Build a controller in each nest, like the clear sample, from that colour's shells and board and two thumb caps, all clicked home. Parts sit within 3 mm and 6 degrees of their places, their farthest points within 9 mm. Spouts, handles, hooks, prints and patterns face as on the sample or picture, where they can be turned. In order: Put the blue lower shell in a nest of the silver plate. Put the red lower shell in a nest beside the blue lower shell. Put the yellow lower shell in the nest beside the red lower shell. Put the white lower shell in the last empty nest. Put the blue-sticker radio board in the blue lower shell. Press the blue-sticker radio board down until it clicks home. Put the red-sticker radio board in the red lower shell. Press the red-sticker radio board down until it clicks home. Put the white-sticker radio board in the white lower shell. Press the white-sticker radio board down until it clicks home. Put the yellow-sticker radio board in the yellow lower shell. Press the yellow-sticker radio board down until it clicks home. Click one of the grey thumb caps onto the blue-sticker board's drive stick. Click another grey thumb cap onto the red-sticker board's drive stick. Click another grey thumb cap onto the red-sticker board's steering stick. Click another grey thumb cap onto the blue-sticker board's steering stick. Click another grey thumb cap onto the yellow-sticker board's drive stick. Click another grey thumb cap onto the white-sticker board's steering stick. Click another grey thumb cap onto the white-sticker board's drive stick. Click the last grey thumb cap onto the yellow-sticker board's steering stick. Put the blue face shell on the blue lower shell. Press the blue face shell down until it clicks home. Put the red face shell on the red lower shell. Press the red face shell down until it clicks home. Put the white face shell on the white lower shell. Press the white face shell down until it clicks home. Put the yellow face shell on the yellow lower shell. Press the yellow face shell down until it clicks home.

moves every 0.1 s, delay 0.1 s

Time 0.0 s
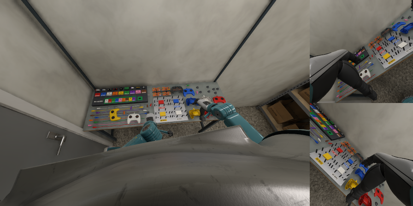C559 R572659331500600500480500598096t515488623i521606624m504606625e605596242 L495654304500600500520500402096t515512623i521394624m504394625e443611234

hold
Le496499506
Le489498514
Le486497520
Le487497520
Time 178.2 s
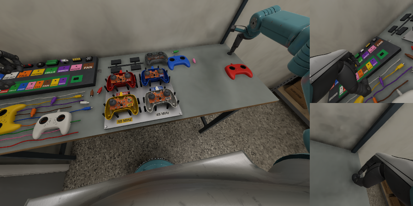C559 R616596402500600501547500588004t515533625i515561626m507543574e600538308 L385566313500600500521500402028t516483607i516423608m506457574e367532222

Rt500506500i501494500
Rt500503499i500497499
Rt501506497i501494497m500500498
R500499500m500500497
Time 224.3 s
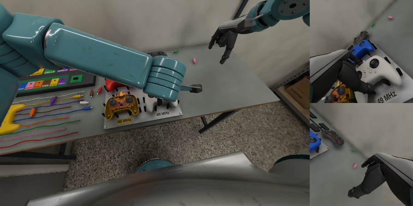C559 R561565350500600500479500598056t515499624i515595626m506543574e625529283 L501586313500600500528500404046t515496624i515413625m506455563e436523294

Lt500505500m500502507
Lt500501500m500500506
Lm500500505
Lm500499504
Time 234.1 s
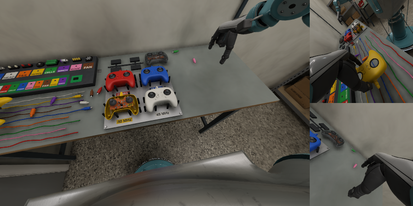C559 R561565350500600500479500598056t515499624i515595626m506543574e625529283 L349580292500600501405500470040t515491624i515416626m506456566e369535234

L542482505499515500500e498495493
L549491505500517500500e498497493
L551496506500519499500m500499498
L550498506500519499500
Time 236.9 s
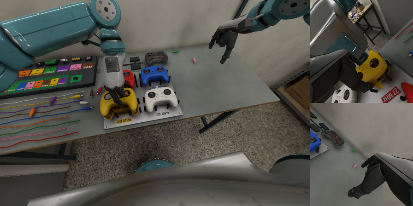C559 R562565350500600500479500598056t515499624i515595626m506543574e625529283 L470578306501600500484500599041t515491624i515416626m506455562e414533289

L500500500500500500500
hold
hold
L500504499501500501500
L501509498501500502500
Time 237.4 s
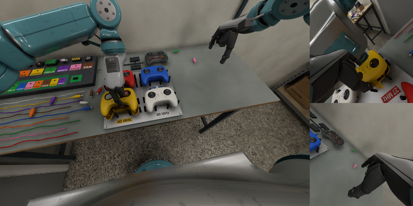C559 R562565350500600500479500598056t515499624i515595626m506543574e625529283 L470578306500600500484500599041t515491624i515416626m506455562e414534289

L501514498
L500516499
L500514500
L500510500
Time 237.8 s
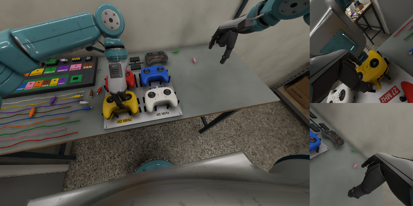C559 R562565350500600500479500598056t515499624i515595626m506543574e625529283 L470583306499600501484499599041t515491624i515416626m506455562e414536289

L500505500
hold
hold
L500500500
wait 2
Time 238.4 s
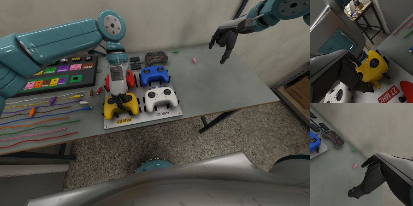C559 R562565350500600500479500598056t515499624i515595626m506543574e625529283 L470585306499600501484499599041t515492624i515416626m506455562e414537289

hold
L500500500
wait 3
Lt501486499i501513499
L500502500t500496500i500504500
L500503501t500501500i500499500
Lt500501500i500499500
Lt500502500i500499500
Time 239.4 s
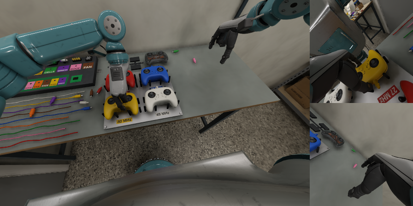C559 R562565350500600500479500598056t515499624i515595626m506543574e625529283 L470586306499600501484499599044t515494624i515414625m506455562e414538289

L500501500t500502500i500498500
Lt500506500i500493500m500501502
Lt500507500i500491500m500501506
Lt500505500m500500507
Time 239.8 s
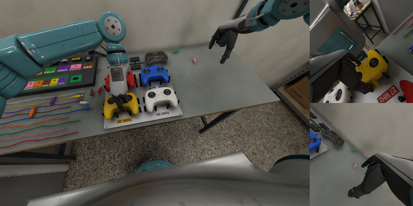C559 R562565350500600500479500598056t515499624i515595626m506543574e625529283 L470586306499600501484499599052t515499624i515408626m506456565e414538289

Li500498500m500500506
Lm500500506
hold
L500499500m500500503
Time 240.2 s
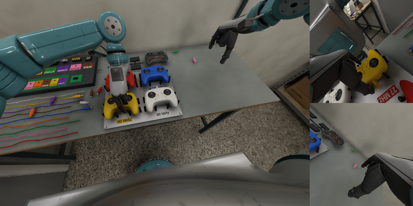C559 R562565350500600500479500598056t515499624i515595626m506543574e625529283 L470586306499600501484499599055t515501624i515405626m506456573e414538289

L500496500
L500492500m500500501
L500487500501500500500
L499483502
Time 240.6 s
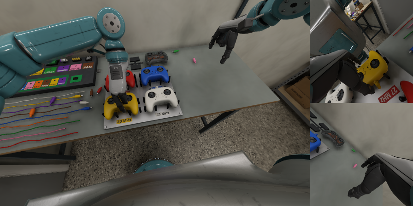C559 R562565350500600500479500598056t515499624i515595626m506543574e625529283 L470583306499600501484498599055t515501624i515405626m506456574e414536289

L496482506503499500500e498482499
L494485511505498501500e496477497
L491491515506498501500e496483497
L490497518506498501500
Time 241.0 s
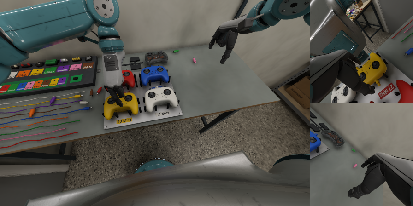C559 R562565350500600500479500598056t515499624i515595626m506543574e625529283 L468576310498600508482492598055t515501624i515405626m506456574e413529289

L490504517505498501500
L492508513504498500500
L496509507
L499509503501500500500
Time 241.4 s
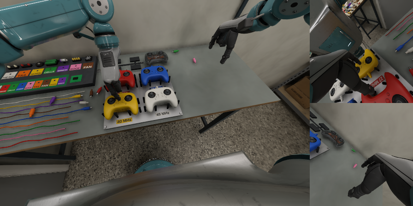C559 R562565350500600500479500598056t515499624i515595626m506543574e625529283 L464578316497599513479487597055t515501624i515405626m506456574e412529288

L500510501
L500510500
L500514500
L500516500i500499500
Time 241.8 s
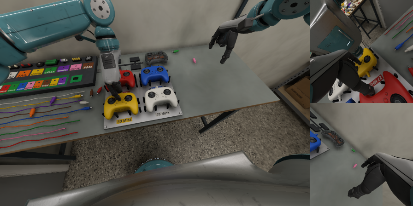C559 R562565350500600500479500598056t515499624i515595626m506543574e625529283 L464580316498599512480488597055t515501624i515406625m506456574e412531289

L500516501
L500514501
L500510501
L500506501i501497500
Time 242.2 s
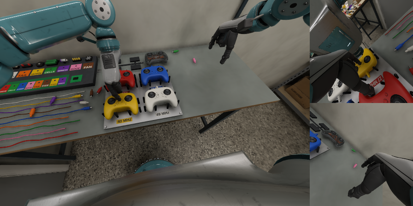C559 R562565350500600500479500598056t515499624i515595626m506543574e625529283 L464581316498600510480490597054t515501624i515407626m506456574e413531289

L500501501
L500497500e497492498
L500497500
hold
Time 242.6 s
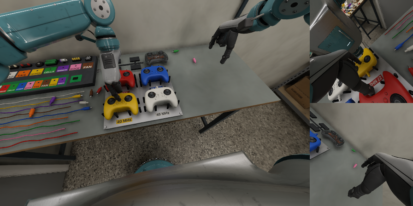C559 R562565350500600500479500598056t515499624i515595626m506543574e625529283 L464580316497599512480488597056t515501624i516404626m506456574e413530288

L500499500i499501500
hold
hold
L501499500t500501500i500499500
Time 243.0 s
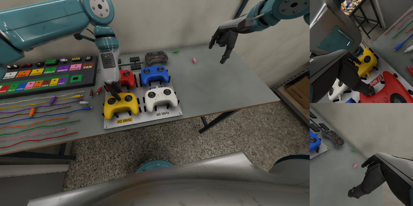C559 R562565350500600500479500598056t515499624i515595626m506543574e625529283 L464580316497599513480486597055t515501624i515405626m506456574e412529288

L501494500t500507500i500494500
L500487500t500511498i500490498
L500478500t500509498
L500473500i501496499
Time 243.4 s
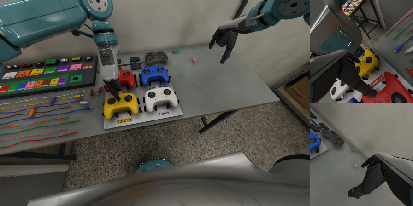C559 R562565350500600500479500598056t515499624i515595626m506543574e625529283 L464574316497599514480486597069t515510623i515396624m506456574e413527288

L501476500500499500500
L501482500
L500491500
hold
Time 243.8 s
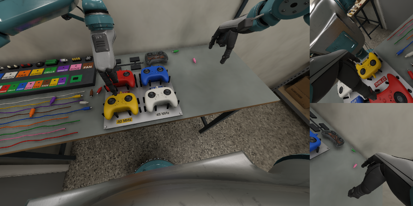C559 R562565350500600500479500598056t515499624i515595626m506543574e625529283 L464566316497599513479486597071t515512623i516395624m506456574e413523288

L500500500
hold
hold
hold
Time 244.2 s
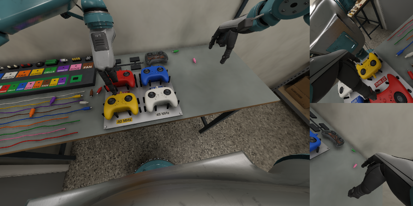C559 R562565350500600500479500598056t515499624i515595626m506543574e625529283 L464566316497599513479486597071t515512623i516395624m506456574e413523288

hold
hold
hold
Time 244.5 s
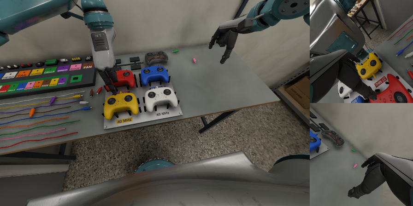C559 R562565350500600500479500598056t515499624i515595626m506543574e625529283 L464566316497599513479486597071t515512623i516395624m506456574e413523288

hold
hold
hold
hold
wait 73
done
